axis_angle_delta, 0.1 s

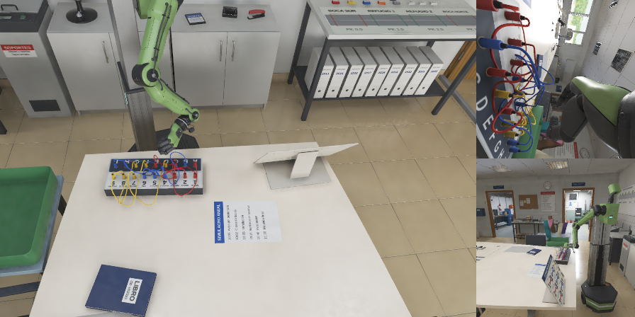R -115 -509 183, -91 5 -42, -14 -97 18, 12, tips 17 28 107, 17 67 108, 6 43 74, -10 41 66. Base. Camera -252 -1525 1358, 30 56 -77, 92 -38 8

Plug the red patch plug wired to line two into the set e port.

position: 0.0 0.1 0.9; rotation: 0.65 0.49 0.59 2.6; gripper: 1.2; thumb: 0.0 0.0 0.0; index: 0.0 0.0 0.0; middle: 0.0 0.1 0.0; ring: 0.0 0.0 0.0
base: 0.0 0.0 0.0
